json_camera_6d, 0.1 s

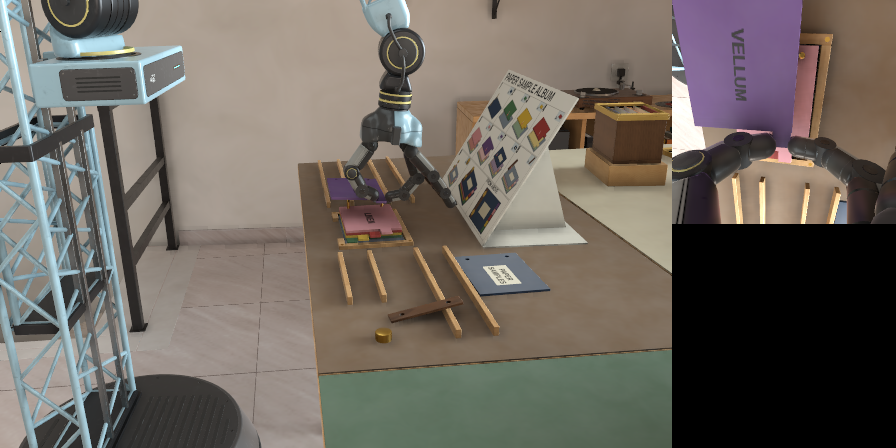R 90 -48 1248, -9 94 34, 99 6 10, 11, tips 0 -21 159, 30 126 156, 0 14 161, -30 125 156. Camera 448, -3 -94 -34
{"arm": {"position": [0.090, -0.048, 1.248], "rotation": [-0.073, -0.342, 0.937, 0.993, 0.063, 0.100], "gripper": 0.011, "thumb": [0.000, -0.021, 0.159], "index": [0.030, 0.126, 0.156], "middle": [0.000, 0.014, 0.161], "ring": [-0.030, 0.125, 0.156]}}

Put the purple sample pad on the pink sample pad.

{"arm": {"position": [0.090, -0.049, 1.248], "rotation": [-0.077, -0.347, 0.935, 0.994, 0.048, 0.100], "gripper": 0.000, "thumb": [0.000, -0.001, 0.145], "index": [0.030, 0.127, 0.155], "middle": [0.000, -0.012, 0.144], "ring": [-0.030, 0.126, 0.155]}}
